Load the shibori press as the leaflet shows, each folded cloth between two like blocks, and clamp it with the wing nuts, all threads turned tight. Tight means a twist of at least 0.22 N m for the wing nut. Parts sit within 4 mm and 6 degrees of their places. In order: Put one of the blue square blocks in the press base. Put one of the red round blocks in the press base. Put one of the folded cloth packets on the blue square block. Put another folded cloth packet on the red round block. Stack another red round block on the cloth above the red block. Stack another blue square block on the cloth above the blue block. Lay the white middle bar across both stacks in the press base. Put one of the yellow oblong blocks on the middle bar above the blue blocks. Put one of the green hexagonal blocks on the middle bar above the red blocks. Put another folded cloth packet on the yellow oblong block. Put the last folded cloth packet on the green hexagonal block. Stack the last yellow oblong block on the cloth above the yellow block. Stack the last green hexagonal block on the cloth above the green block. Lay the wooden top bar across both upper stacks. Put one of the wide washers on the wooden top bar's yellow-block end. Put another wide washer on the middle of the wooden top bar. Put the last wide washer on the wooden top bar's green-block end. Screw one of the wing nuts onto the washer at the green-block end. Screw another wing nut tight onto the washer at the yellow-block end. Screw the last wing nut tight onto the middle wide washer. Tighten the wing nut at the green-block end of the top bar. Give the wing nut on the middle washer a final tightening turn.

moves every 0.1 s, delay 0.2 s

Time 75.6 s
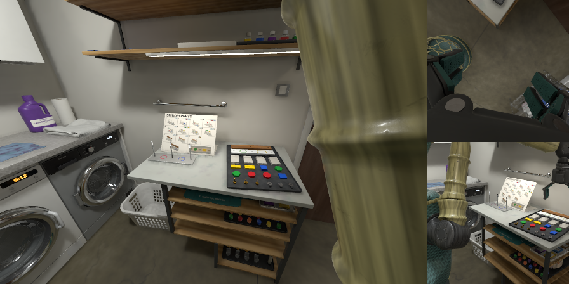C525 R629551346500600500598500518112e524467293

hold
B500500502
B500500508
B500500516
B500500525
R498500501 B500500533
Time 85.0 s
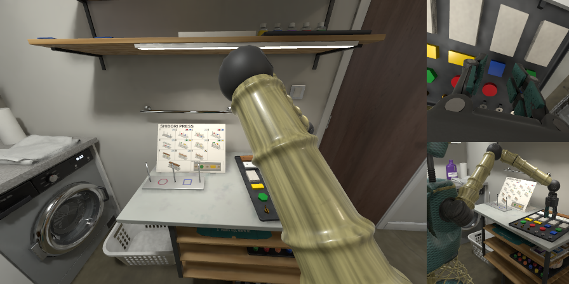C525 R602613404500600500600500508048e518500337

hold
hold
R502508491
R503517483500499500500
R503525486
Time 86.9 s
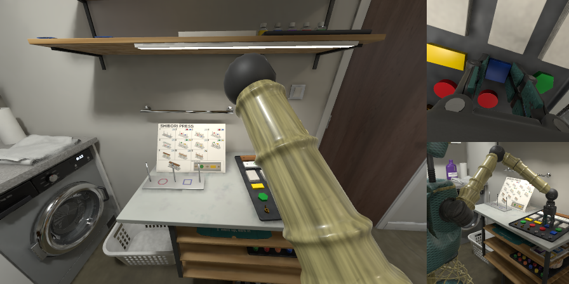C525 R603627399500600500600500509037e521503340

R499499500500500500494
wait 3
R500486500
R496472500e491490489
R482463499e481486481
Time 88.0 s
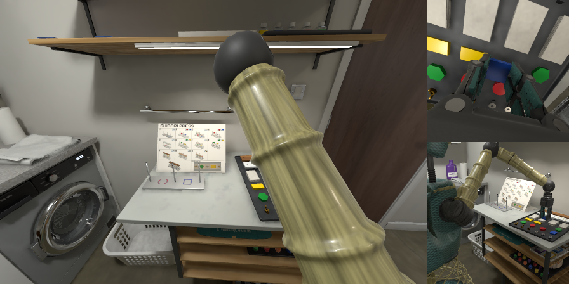C525 R590610399500600500600500508037e515492327

R435483501499502501500e508469462
R436483501e506475467
R435483502500502501500e502480471
R435484502e502484475
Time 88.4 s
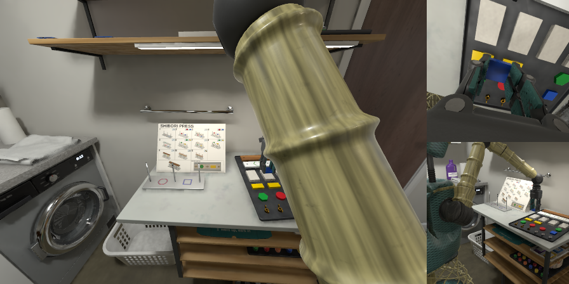C525 R562602399501600500600499507037e515479310

R434484501500502501500e506485478
R435483501e508488482
R435483502500502501500e506491486
R435484502e511492491
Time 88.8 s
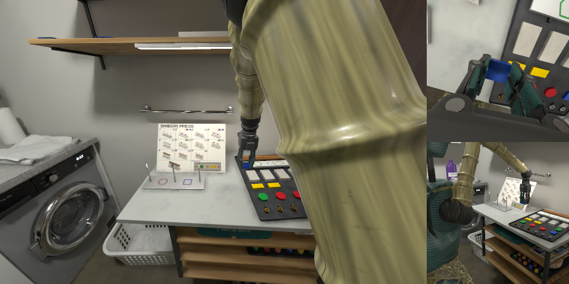C525 R534595400501600500600499504037e516473300

R435484501500502501500e511494495
R436484501e507497498
R435483501499501501500e505499502
R434483502499502501500e503501506
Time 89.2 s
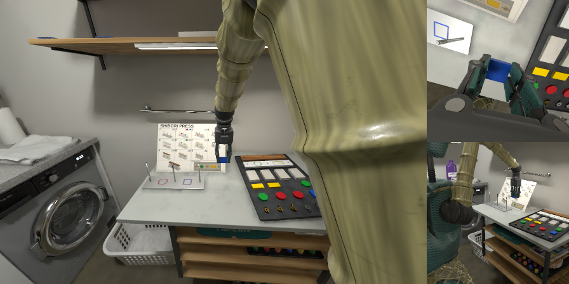C525 R507588400501600500600499501037e518470297

R436485502e500504508
R438488502e500506512
R442492501e500508514
R457501501500501501500e496508513
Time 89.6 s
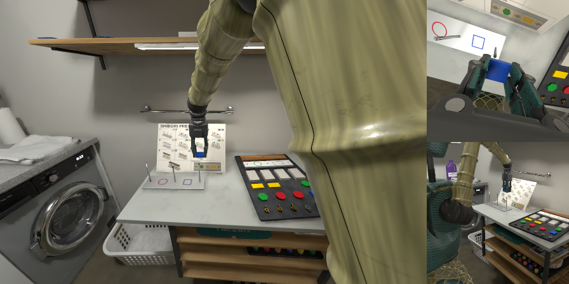C525 R479581401501600500600499499037e517472300

R473509501e498507512
R487508500
hold
hold
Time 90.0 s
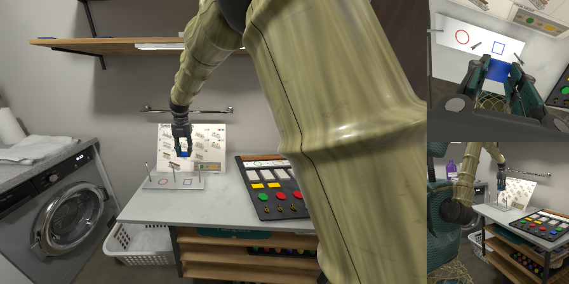C525 R466583401501600500600499498037e516475304

hold
R500511501
R501522502
R501529503
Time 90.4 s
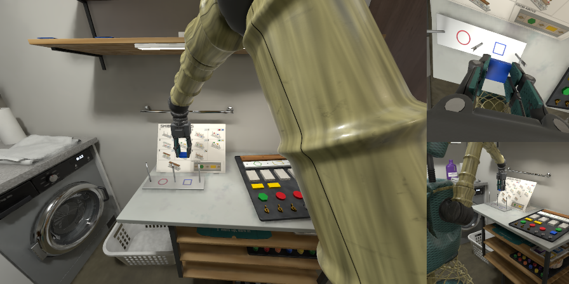C525 R466584401500600500600500498037e516476305

R501530503
R501531502
R501532502
R501532501
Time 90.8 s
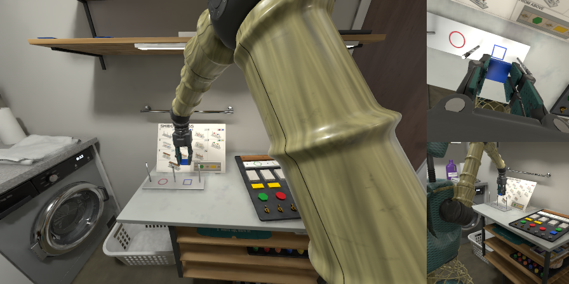C525 R466597402501600500600499499037e513480310

R501532500
R500531500501500500500
R500532500
R500531500
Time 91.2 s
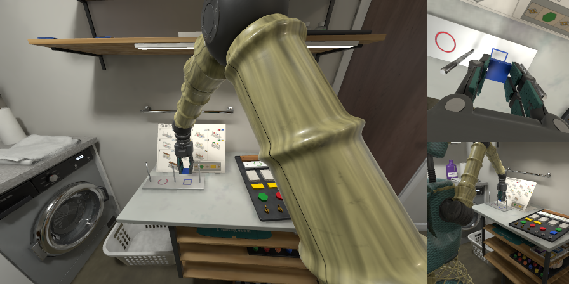C525 R466612403500600500600500499037e511485316

R500528499
R500521499
R499513499
R500506499
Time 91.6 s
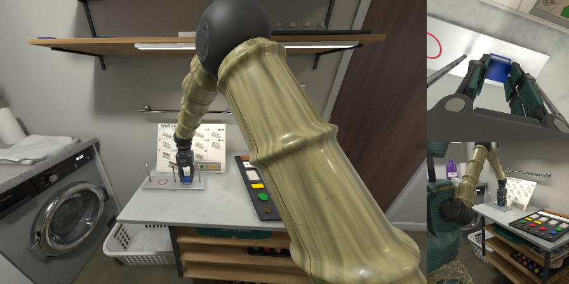C525 R466623403500600500600500499037e508489320

R500501500
hold
hold
R500499500500500500510
hold
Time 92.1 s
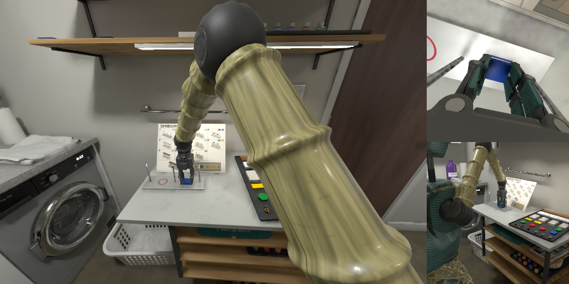C525 R466625403500600500600500499037e508490321

hold
hold
hold
hold
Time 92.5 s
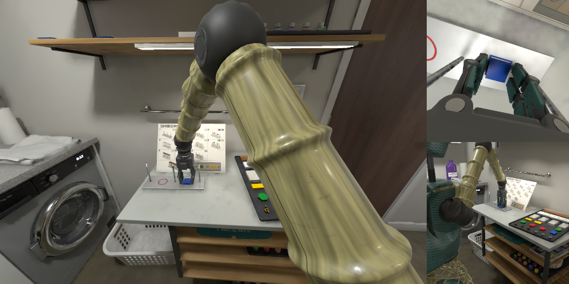C525 R466625403500600500600500499047e508490321

R500487500
R499472500
R499455499
R500446499
R502441500
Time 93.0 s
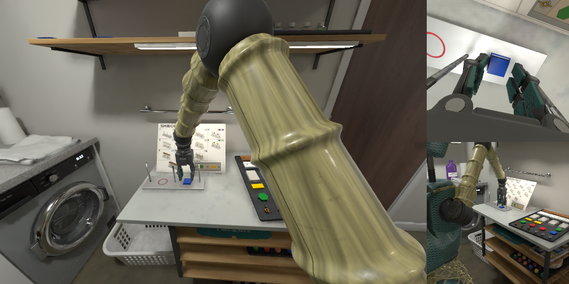C525 R466614403500600501600500499047e510485316

R505443499
R517455497
R532471494499500500506
R548488491
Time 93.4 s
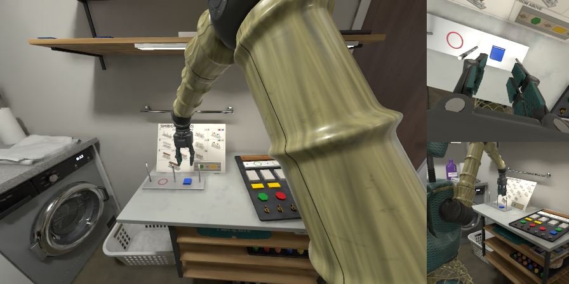C525 R469590402500600501600500498047e516476307

R558499488500500500500
R563505486
R562507487
R562509488
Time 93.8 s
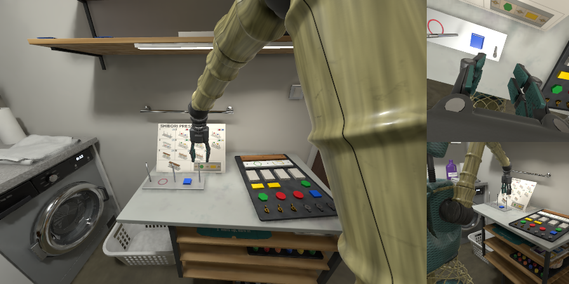C525 R493588397500600501600500499053e531469301

R562511487
R561512487
R561512487
R562514487e538497495
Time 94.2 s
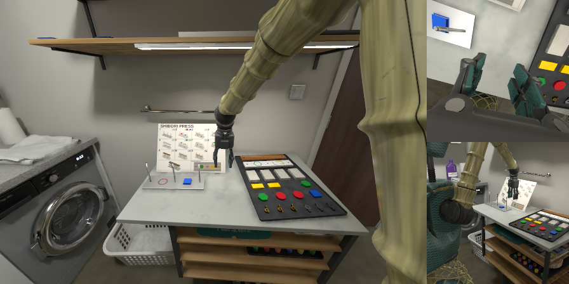C525 R520593392499600501600501499053e547465298

R561514487
R561515487
R561516487
R560516488
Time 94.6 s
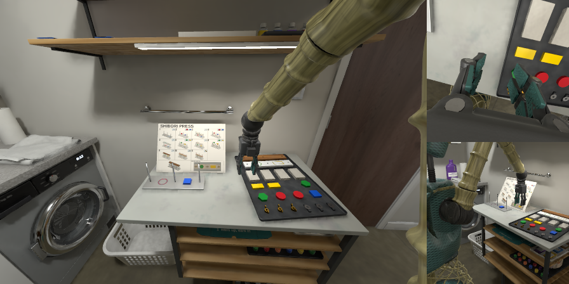C525 R546599386499600500600501499053e564464296

R560516488
R556518489
R551520490
R536521493
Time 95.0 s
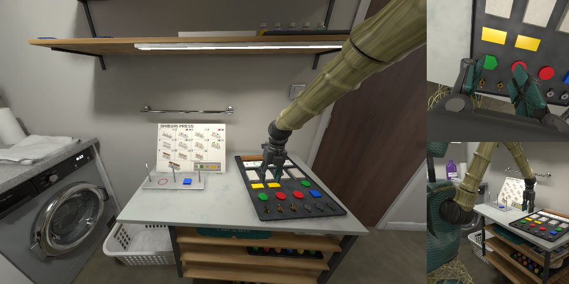C525 R572607381499600500600501499053e579466295

R521519496
R508511499
R502503500
hold
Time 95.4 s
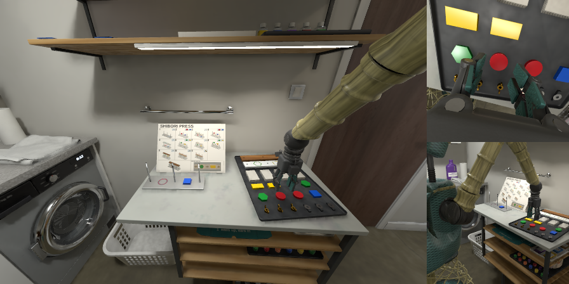C525 R583615379500600500600500499053e585469297

hold
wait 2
R499499500
R498499500
hold
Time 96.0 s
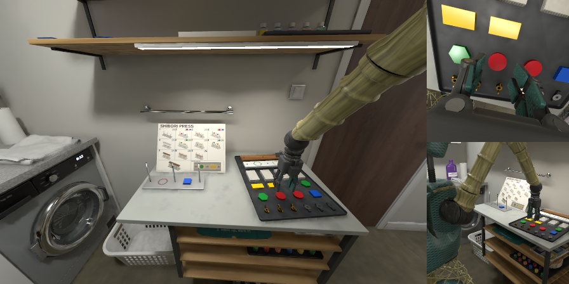C525 R583615379500600500600500499053e585469298

hold
hold
R500510500
R500520500
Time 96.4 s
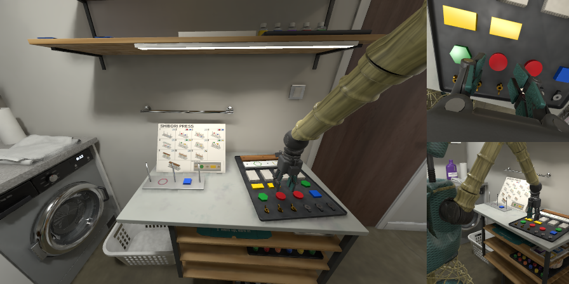C525 R583614379500600500600500499053e584468297

R500526501500501500500
R500524500
R500518499
R500512499
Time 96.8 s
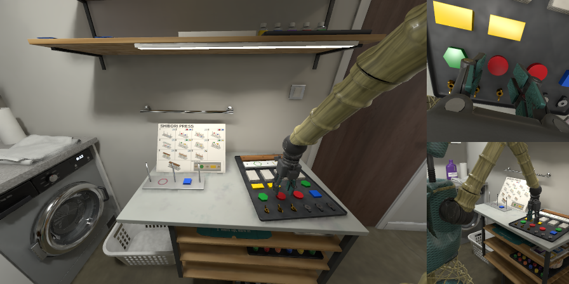C525 R583623379500600500600500498053e584472305

R500507499
hold
hold
R499499500
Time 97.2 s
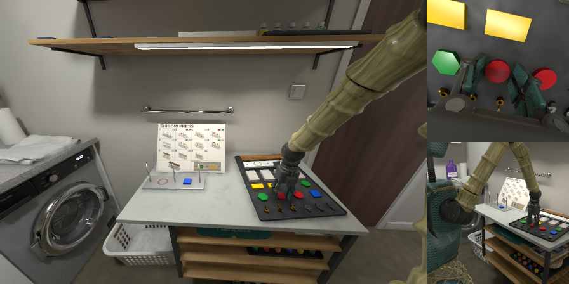C525 R583628379500600500600500498053e584474307

R499499500500500500484
hold
hold
R500500500
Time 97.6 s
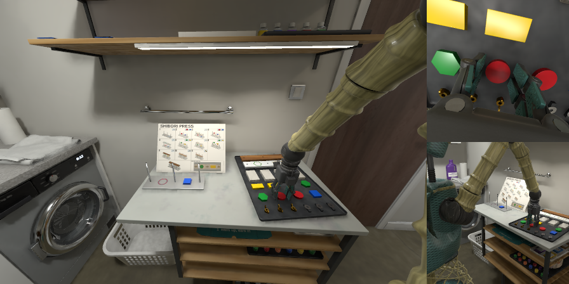C525 R583628379500600500600500498049e584473307

hold
hold
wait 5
R500486500e505495488
R496472500e503489479
